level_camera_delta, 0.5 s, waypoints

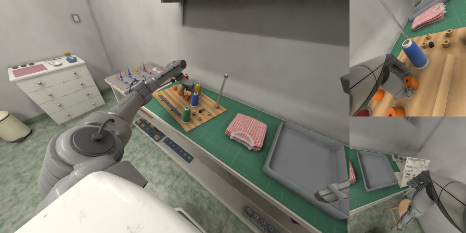R 310 228 46, 0 100 0, 99 0 -10, 104, tips 9 -10 133, 25 112 135, 7 113 135, -11 113 131. L 93 515 744, -1 100 0, -100 -1 9, 28, tips 15 -27 134, 26 -72 136, 7 -71 135, -11 -43 66. Base. Camera 551, 0 70 71, 100 0 0

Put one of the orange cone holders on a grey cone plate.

R500500500t500500500i500500500m500500500r500500500 L499441489500500500486t501485496i498510497m500507497r500499495 B500500500
